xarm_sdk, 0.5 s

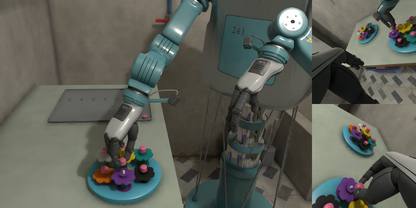R 608 -53 883, 0 -1 -100, 100 7 0, 5, tips 15 33 124, 16 61 125, 7 45 63. L 388 132 990, 0 0 -100, -100 0 0, 96, tips 15 12 123, 21 -106 124, 4 -106 125. Base. Camera 931 357 1290, -65 -61 -44, -69 72 2
right.set_servo_cartesian([608.1, -52.5, 882.6, -180.0, 0.3, 94.2])
right.set_gripper_position(40)
right.move_thumb(15.2, 33.3, 124.1)
right.move_index(15.5, 60.9, 125.0)
right.move_middle(6.8, 44.8, 63.1)
left.set_servo_cartesian([388.2, 132.1, 990.4, 179.9, 0.0, -89.9])
left.set_gripper_position(850)
left.move_thumb(15.2, 12.0, 123.1)
left.move_index(21.2, -105.7, 124.2)
left.move_middle(4.1, -106.2, 125.3)
base.move(0.0, 0.0, 0.0)

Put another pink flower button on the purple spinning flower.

right.set_servo_cartesian([610.0, -46.5, 873.6, -180.3, 0.0, 94.1])
right.set_gripper_position(0)
right.move_thumb(16.7, 45.0, 120.7)
right.move_index(17.3, 49.8, 121.5)
right.move_middle(6.7, 44.4, 63.3)
left.set_servo_cartesian([388.0, 131.7, 990.5, 179.9, 0.0, -89.9])
base.move(0.0, -0.1, 0.0)
